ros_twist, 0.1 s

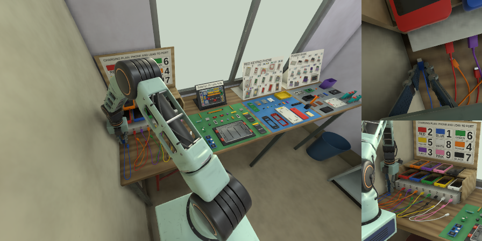R 547 302 24, 7 12 -99, 0 -99 -12, 14. Base. Camera -5 109 709, 64 -22 -74, -32 -95 0

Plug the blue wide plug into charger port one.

twist: {linear: {x: 0.009, y: -0.035, z: 0.060}, angular: {x: 0.00, y: 0.00, z: 0.00}}
gripper: {position: 0.007}
cmd_vel: {linear: {x: 0.000, y: 0.000}, angular: {z: 0.00}}
